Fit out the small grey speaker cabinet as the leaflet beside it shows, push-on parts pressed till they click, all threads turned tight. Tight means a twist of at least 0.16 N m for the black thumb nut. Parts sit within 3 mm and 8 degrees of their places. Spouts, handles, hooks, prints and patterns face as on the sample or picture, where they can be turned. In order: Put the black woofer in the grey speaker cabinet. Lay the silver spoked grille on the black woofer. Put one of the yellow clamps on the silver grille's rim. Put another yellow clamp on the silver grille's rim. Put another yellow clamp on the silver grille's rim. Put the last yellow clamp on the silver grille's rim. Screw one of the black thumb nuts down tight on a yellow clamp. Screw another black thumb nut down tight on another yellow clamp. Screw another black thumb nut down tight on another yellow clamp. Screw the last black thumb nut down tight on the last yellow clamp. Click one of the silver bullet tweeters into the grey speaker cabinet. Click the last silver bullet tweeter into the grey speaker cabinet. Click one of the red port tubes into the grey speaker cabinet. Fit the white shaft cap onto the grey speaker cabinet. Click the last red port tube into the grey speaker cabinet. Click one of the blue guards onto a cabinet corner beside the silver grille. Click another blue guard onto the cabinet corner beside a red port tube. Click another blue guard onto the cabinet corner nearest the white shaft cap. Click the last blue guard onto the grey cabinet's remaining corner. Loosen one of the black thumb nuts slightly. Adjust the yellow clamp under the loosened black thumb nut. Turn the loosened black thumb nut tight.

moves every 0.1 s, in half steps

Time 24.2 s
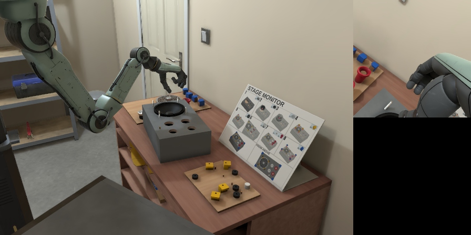C526 R494628604523597513585474546047t519523649i531589650m508589650r487549579e412633524

R486454583496488507500
R491460591495486509500
R494464595495484509500
R490466593496484507500
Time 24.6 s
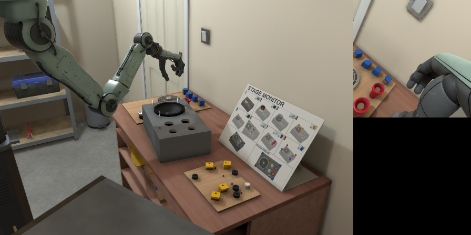C526 R491620624516598510580481556049t519522649i531590650m508590650r487549579e420622540

R487466593498486508500
R486466595495486509500
R488470596495484509500
R490474597496484507500
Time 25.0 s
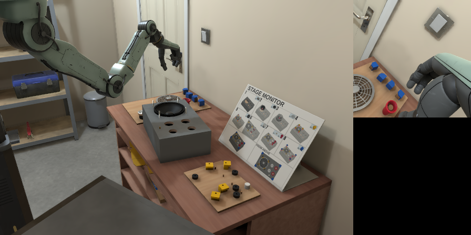C526 R488613645508599507574489566049t519522649i531590650m508590650r487549579e425608555

R491476595496484507500
R490476593496486507500
R490480585497488505500
R490484578498488503500
